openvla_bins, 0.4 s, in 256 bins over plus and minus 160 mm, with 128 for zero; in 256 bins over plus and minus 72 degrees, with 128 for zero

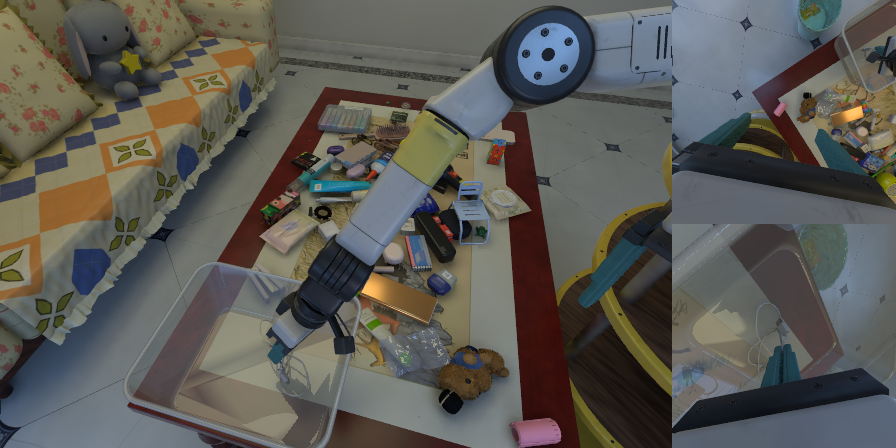R -107 238 682, -44 67 59, -56 31 -77, 3. L 293 109 342, 0 69 72, -50 -63 60, 110. Camera 1243, 0 -69 -72

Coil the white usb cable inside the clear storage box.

113 166 130 131 124 125 0 128 128 128 128 128 128 255
